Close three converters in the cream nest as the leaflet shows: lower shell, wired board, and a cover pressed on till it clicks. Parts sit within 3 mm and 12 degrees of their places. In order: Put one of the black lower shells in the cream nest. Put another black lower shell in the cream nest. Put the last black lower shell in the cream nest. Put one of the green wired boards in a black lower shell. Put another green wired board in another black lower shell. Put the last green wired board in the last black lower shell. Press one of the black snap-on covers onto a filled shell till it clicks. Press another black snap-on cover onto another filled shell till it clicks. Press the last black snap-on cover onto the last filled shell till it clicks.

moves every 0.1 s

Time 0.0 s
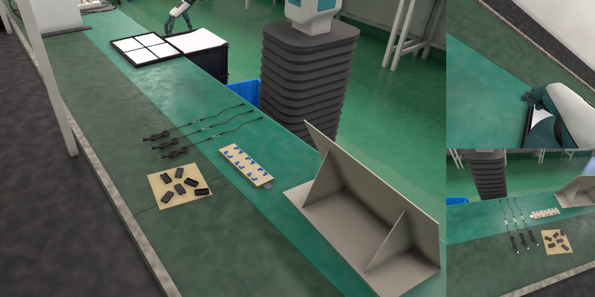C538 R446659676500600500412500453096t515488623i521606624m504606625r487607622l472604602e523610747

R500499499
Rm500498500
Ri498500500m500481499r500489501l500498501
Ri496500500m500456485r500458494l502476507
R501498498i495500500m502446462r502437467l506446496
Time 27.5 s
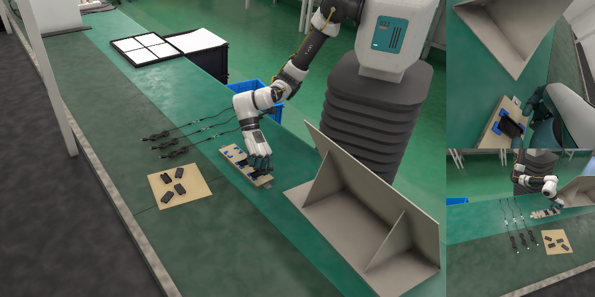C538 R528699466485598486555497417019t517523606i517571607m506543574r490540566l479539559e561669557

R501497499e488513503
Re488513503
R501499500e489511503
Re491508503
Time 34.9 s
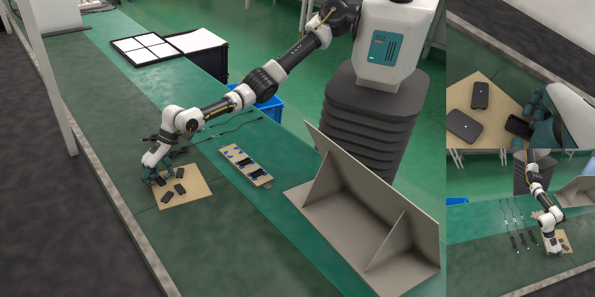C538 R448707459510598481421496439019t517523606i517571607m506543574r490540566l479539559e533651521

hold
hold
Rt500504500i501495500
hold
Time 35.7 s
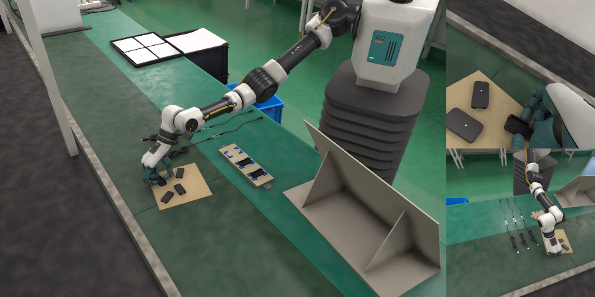C538 R448707459510598481421496439011t517527606i518563608m506543574r490540566l479539559e532650521

Rt500499500i500499499
R502500500t500501499i501497498m500500498r500500498l500500499
Rt500502499m500500497r500500497l501500497
Rt500503500i500497499m500500497r500500497
Ri500496499m500500497r500500497l501501497
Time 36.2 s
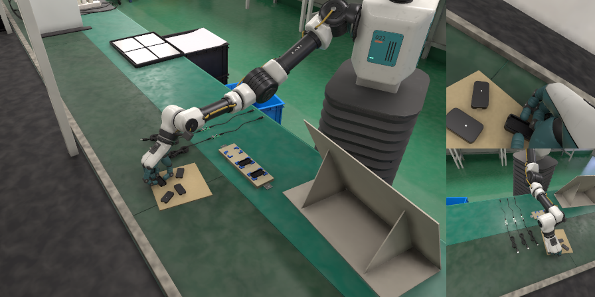C538 R448707459510598481421496439010t518528606i518563607m506543571r490540563l479539557e532650521

Rm500500497r500500497
Rm500500497r500500497l500500498
Rm500500497r500500497l500500498
R502497501
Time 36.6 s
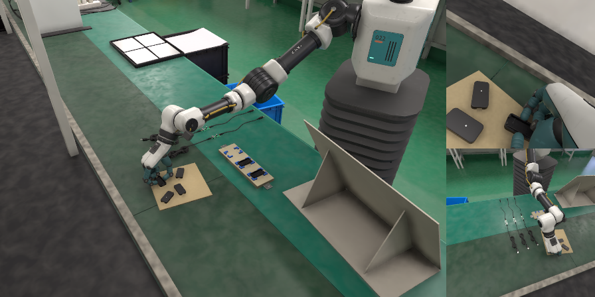C538 R448707459510598481421496439010t518528606i518563608m506544568r491540560l479540555e532650521

R502495501m500500497r500501498l500501498
R502493500m500501498
R502490500t499500499i500497499m500501500r499502500l500501500
R505486503500498500500r499501501l500500501
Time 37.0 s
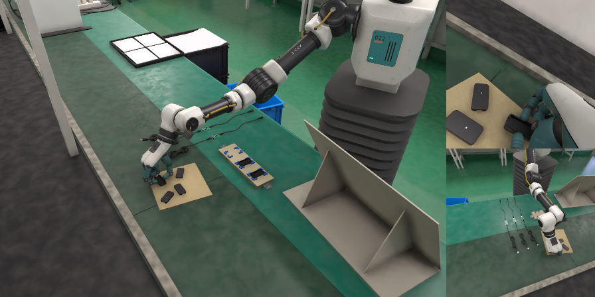C538 R449705459510598481421496439010t518528607i518563608m506544565r490541558l479541553e533651522

R510480506500494500500m500500502l500500502
R519477510500487500500t500501499r500500501
R531475515500480500500
R540477520500473500500
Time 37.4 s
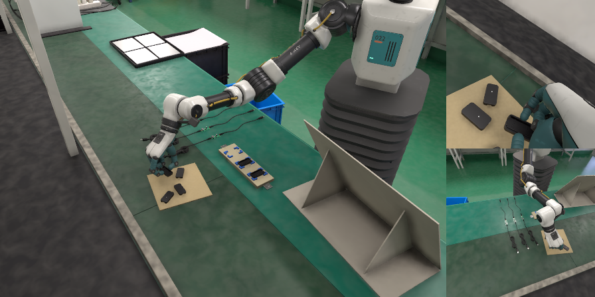C538 R456697462513598483432496427011t517528606i518563608m506544567r490541560l478541554e532655534

R547478523500469500500
R550482523500466499500t500503499i501496499
R552486524500465499500m500500499l501500499
R551492524500465499500t500504498i501495498r500501499
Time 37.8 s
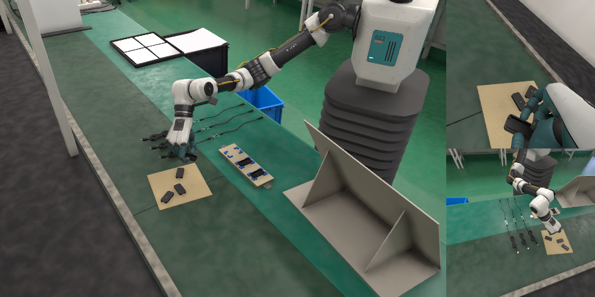C538 R475691472518598491472496404010t517529607i518563608m506544567r490541560l478541554e530655554

R550497524500466499500t500503498m500500498r500501498
R550502523500466498500l500500499
R550507523500466498500
R548511522500468499500
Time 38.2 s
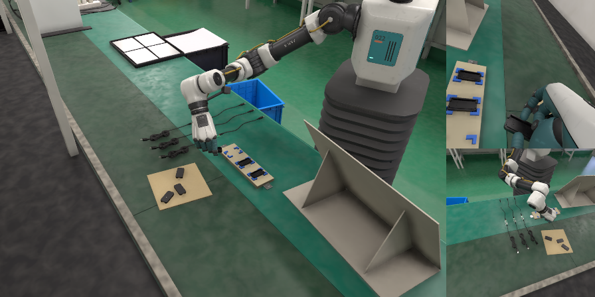C538 R496692482520598501520497402010t518529607i518564608m506544565r490542558l478541553e529651566

R543514520499471499500
R536514517500476499500
R529514513500481499500
R520510509500487499500
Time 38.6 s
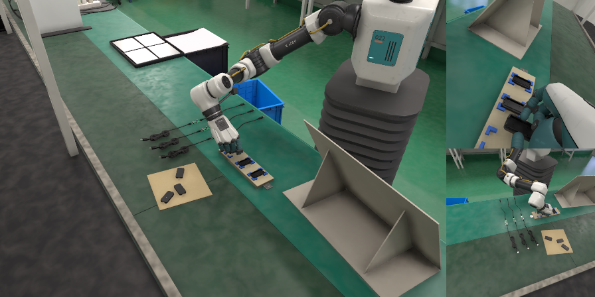C538 R511698490519598508552497415010t518529607i518564608m506544565r490542558l478541553e532653570

Rt500501498i501496498
Rt500501499m500500501r500500501l500500501
Rm500500502r500499502
hold
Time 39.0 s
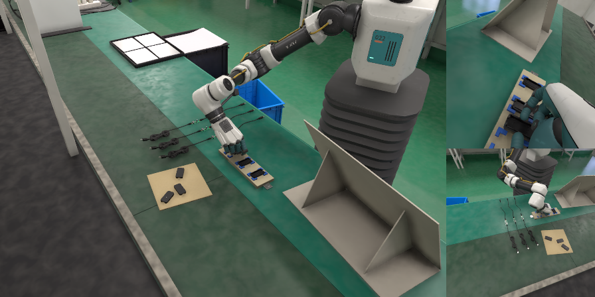C538 R513700491519598509557496418010t518529607i518563608m506544566r490542559l478541553e533654570

Rm500500502l501500501
hold
R501499500
R501499499
hold
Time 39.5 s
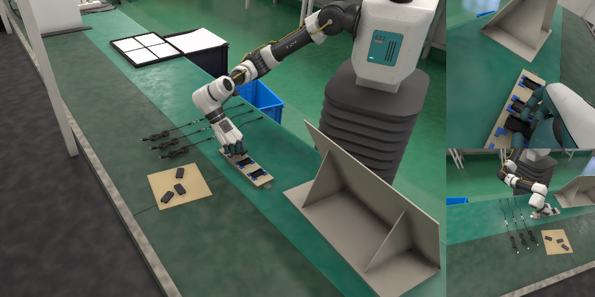C538 R513700490519598509556496418010t518529607i518563608m506544568r490541560l479541554e533654570

hold
hold
R499501504
R496503507500499500500
R494504509
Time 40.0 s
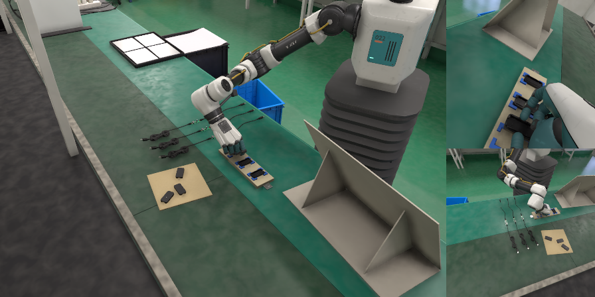C538 R511701492520598509557496418010t518529607i518563608m506544568r490541560l479541554e532654570

R493504509
R495504508
R497504506500499501500
R499504503
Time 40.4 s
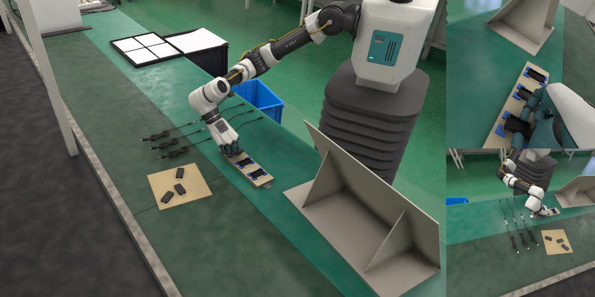C538 R509703495519598509557496418010t518529607i518563608m506544568r490541560l479541554e532653571

R501504501
R501502500
R501501500
hold
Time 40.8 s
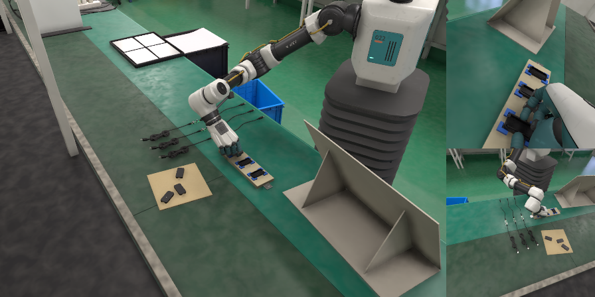C538 R509705495519598509558497419010t518529607i518563608m506544568r490541560l479541554e533654571

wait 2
Rt500501499i500498499
R501498500t499500500i500499500
R501497500t500498500i500502500
Rt500495501i500504500
R501496500t499493501i499508499m500500502r500500502l500499501
R501495500t499496500i499506500m500499504r500499503l500500502
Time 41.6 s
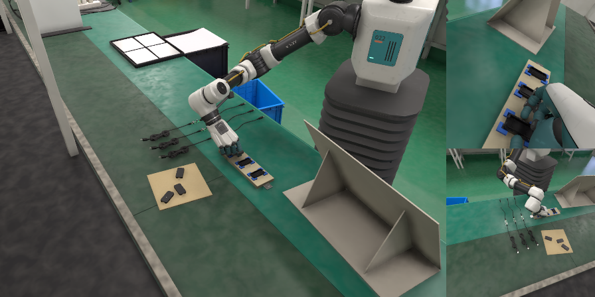C538 R509704495519598509558497419017t518524607i518568608m506544568r490541560l479540555e532653571

R501492500t499499499i499503500m500499504r500499504l500500502
R500489500m500500504r500499503l500500502
R495485500499501501500r500500502
R488484500498502502500r500500502l500500502
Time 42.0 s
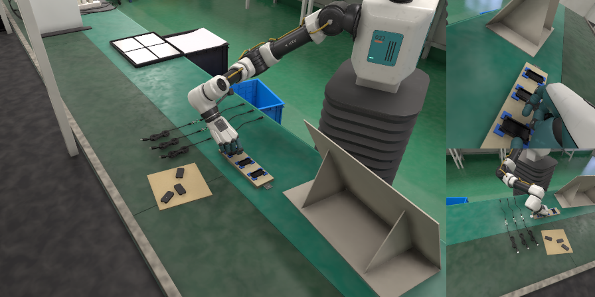C538 R508701495518598509558497418020t517522606i517571608m506544574r490540565l478540557e531651572

R479484500497502504500
R474485500496503505500l500500501
R475487500496503506500l500499501
R481490500497502505500
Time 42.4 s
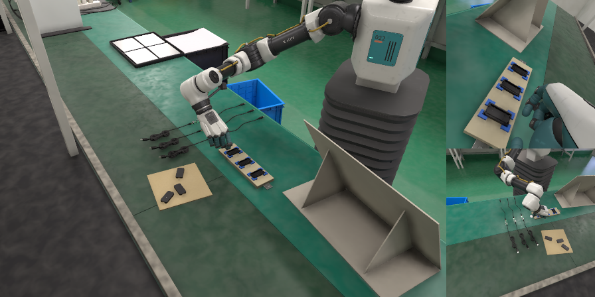C538 R498695495512599503554496416020t517523606i517571608m506544574r490540566l478540559e527646572

R489494500l501499501
hold
hold
hold
hold
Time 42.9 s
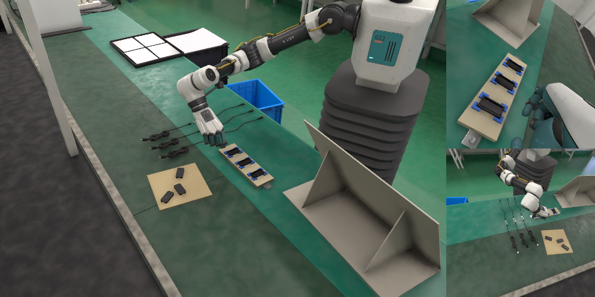C538 R495694494510599502554496416020t517523606i517571608m506544574r490540566l479539560e527645571

B496497501
B488492503
B479487506
B472483508
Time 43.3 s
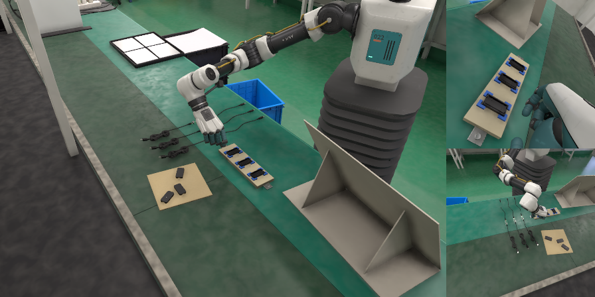C538 R495694498510599503555496417020t517523606i517571608m506544574r490540566l479539560e526645576

B466479509
B462476510
B460474511
B461475511
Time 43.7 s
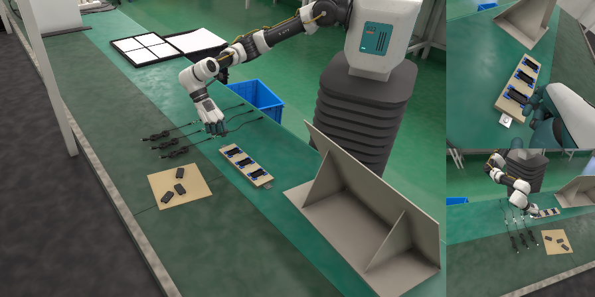C538 R495694511510599503557496418020t517523606i517571608m506544574r490540566l479539560e524645591

B464477510
B469480508
B475484507
B483489505
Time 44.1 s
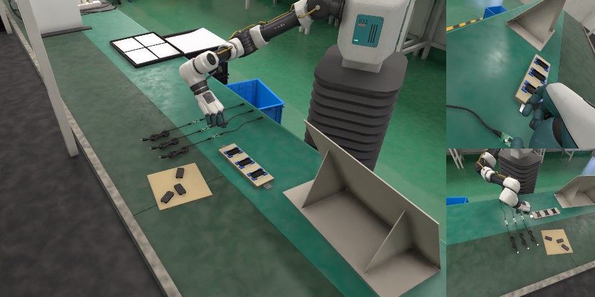C538 R495694525510599502559496420020t517523606i517571608m506544574r490540566l479539560e522645603

B491494503
hold
hold
hold
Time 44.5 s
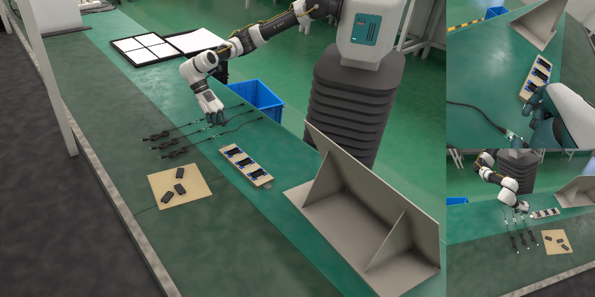C538 R495694527510599503560496420020t517523606i517571608m506544574r490540566l479539560e521645606

hold
hold
hold
hold
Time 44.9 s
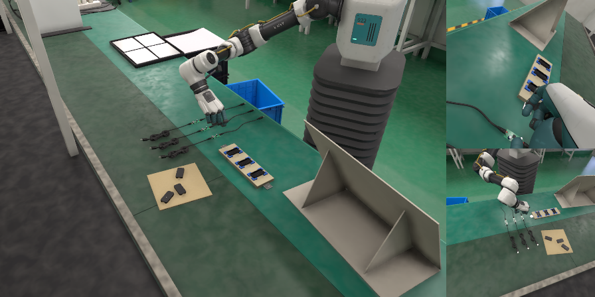C538 R494694527510599503560496420020t517523606i517571608m506544574r490540566l479539560e521645606

hold
R494502498498501503500
R487506495497503505500
R485508494496504506500
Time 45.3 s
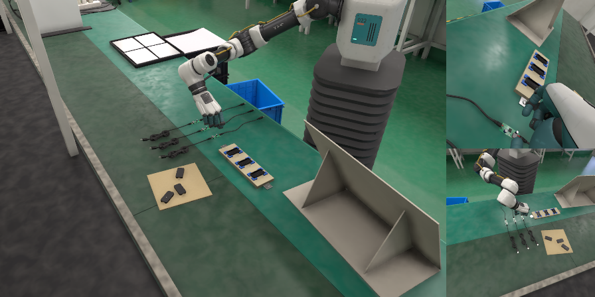C538 R491696525506600500558496418020t517523606i517571608m506544574r490540566l479539560e522646605

R487506495497503505500
R492503497498502504500
hold
hold
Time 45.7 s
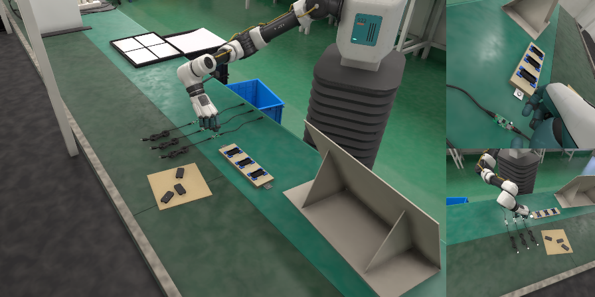C538 R487698524502600497556497417020t517523606i517571608m506544574r490540566l479539560e522648604

hold
R504506498i500499500
R507514495t500503499i500497499m500500499r500500499l500500499
R508518494t500501500i500499500m500500501r499500500l500500499
R506518496500500500500t500503499i500498499m500500499r500500499
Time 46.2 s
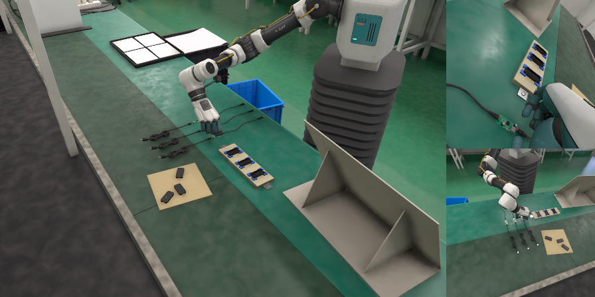C538 R489703522502600497556497417017t517524606i517569607m506544574r490540566l479539559e525652601

R504515498t500499500i500500501m500500501r500500501l500500501
R502511500t500501500i500498500m500500499r500500499l500501500
R502504500t500500501i500500501m500500501r500500501l500500501
hold
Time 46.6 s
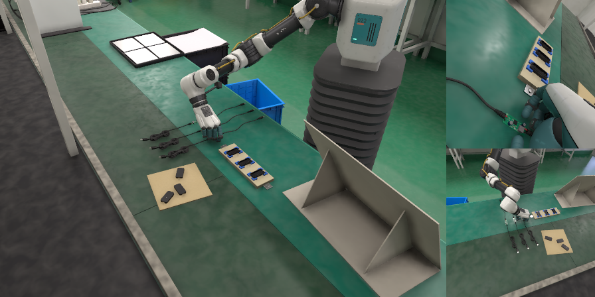C538 R490708522502600497556497417016t517525606i517568608m506544574r490540566l479539559e527654599

Ri500501500
R501500500
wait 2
Rt500505500i500495500
R502501500
R502502500i501495500
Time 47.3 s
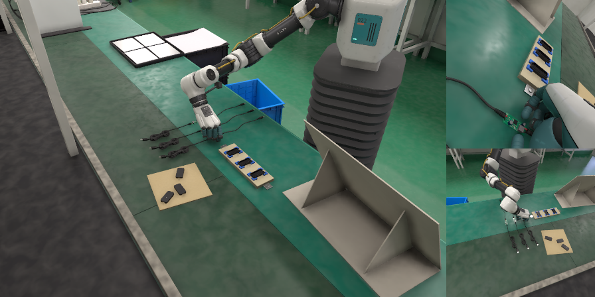C538 R490708522501600497556497417012t517527606i517566608m506544575r490540567l479539560e527655599

Ri501495500
hold
Rt500498501i500495501
R502502500i500495501
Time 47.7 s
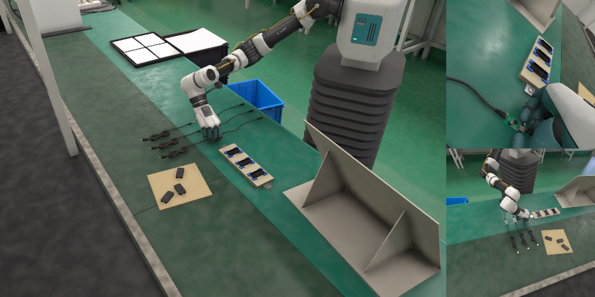C538 R490708522501600497556497417009t517528606i518561608m506544575r490540567l479539560e527655599

Ri500495500
Ri501495500
Ri501495500
Ri500495500
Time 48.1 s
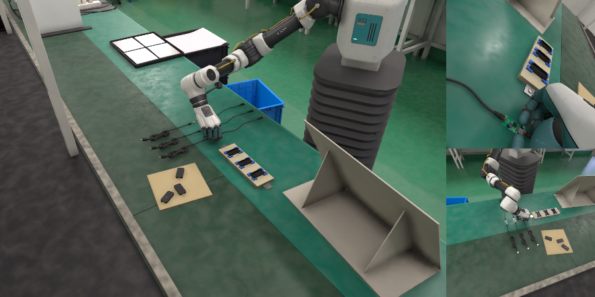C538 R490708521501600497556497417008t517527606i519556608m506544575r490540567l479539560e527655599

Ri500495500
Rt500501500i500499500r500500499l500500499
Rt501504499i501498498m500500497r500500497l500500498
Ri501497498l501500497
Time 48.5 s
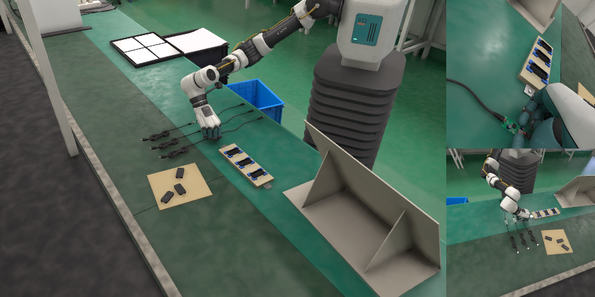C538 R490708521501600497556497417007t517527606i519555608m507544574r490540565l478539559e527655599

Rm500500497r500500497
Rm500500497r500500497l501501497
Rm500500497r500500497
hold
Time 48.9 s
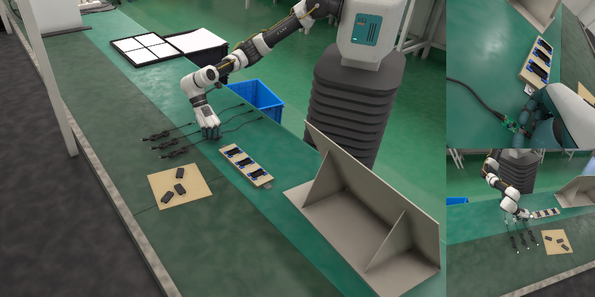C538 R490708522501600497556497417006t517529606i519556608m507544570r490540562l479540556e527655599

R501498500t500502499m500500497r500501497l500500498
R501497500
R502495500m500500497l500501498
R502492501
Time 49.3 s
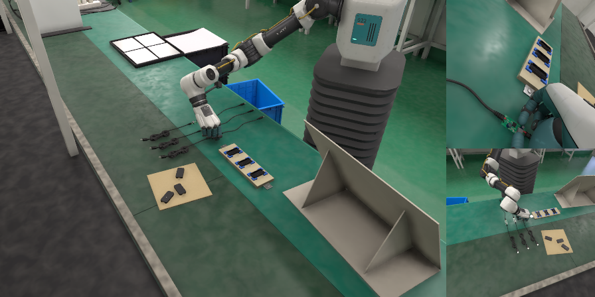C538 R490707521502600497556497417006t518529606i519556608m507544566r490541559l479540553e526654600

R502489500m500501498r499501499l500501499
R505487494
R510486486
R517485476499500501500
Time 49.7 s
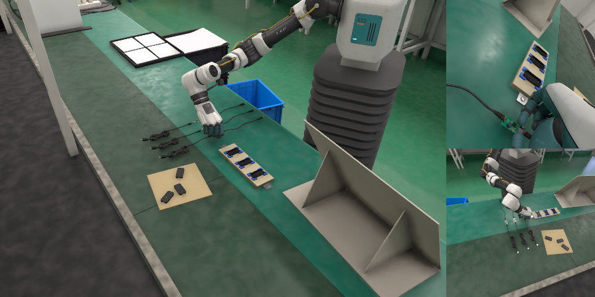C538 R492703518502600497556497417006t518529606i519556608m507545564r490541558l478541552e526654599

R522485468498500502500
R527488461498500502500
R529491457498500503500
R530495454
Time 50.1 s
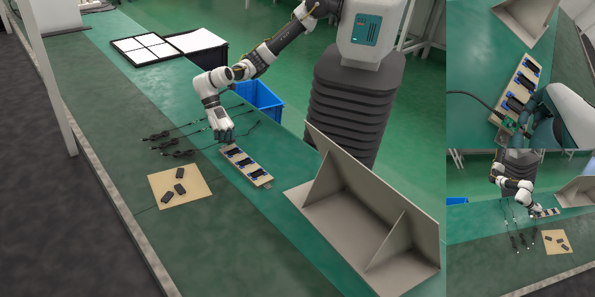C538 R501699503499600495556496417006t518529606i519556608m507545564r490541558l478541552e532662588

R530497455499500503500
R530497456498500503500
R531497455498500503500
R530498455498500503500
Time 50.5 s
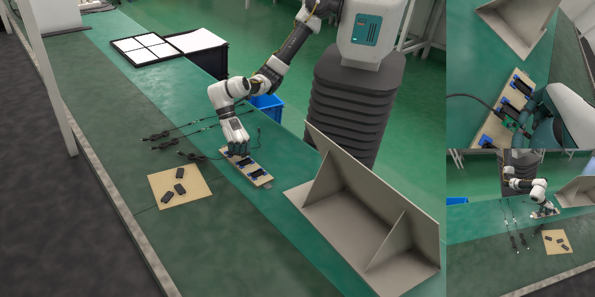C538 R515699482495600492556496417006t518529606i519556608m507545564r490541558l478541552e545669569

R530498455498500503500
R527498460
R524497466498500502500
R519497472498500502500
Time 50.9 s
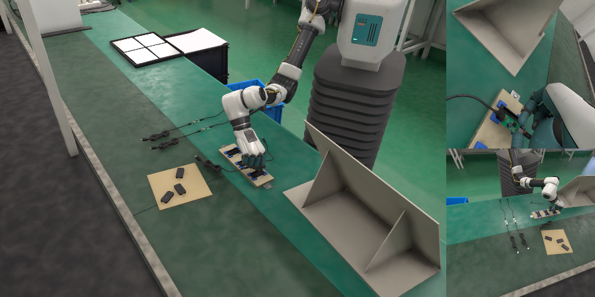C538 R524699468493599490556496417006t518529606i519556608m507545564r490541558l478541552e557670553

R515497479499500502500
R509497488
hold
hold
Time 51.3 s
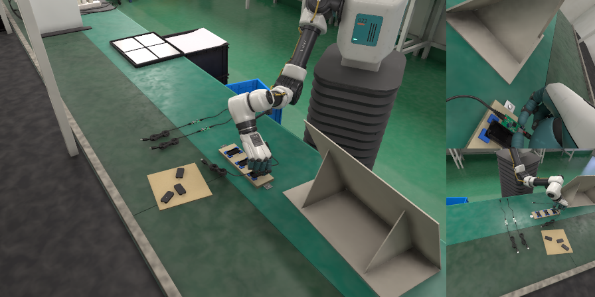C538 R528698462491599490556496417006t518529606i519556608m507545564r490541558l478541552e561669547

hold
hold
R499501503500498500500
R498504505500496500500
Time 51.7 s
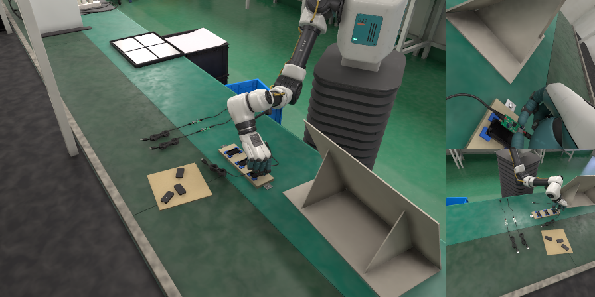C538 R527699462491599490558496418006t518529606i519556608m507545564r490541558l478541552e561669547

R497506506500496500500
R498505505
R500505503500499500500
R501504501
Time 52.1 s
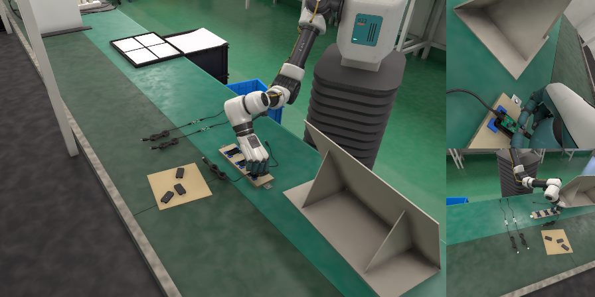C538 R526701464492599489560496420006t518529606i519556608m507545564r490541558l478541552e559669549

R502502501
R503500501
R503500502
R503499502
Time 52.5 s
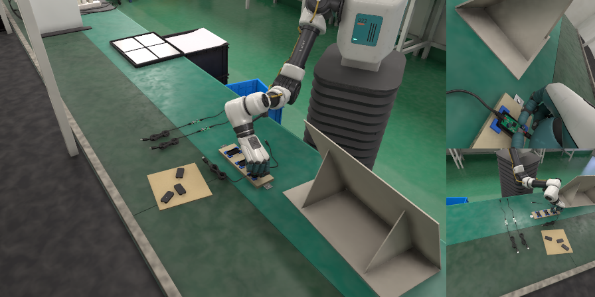C538 R527703464492599489560496420006t518529606i519556608m507545564r490541558l478541552e560669549

hold
hold
R502498501t499501499i500496498r500501499
R502497501i500498499r500501500
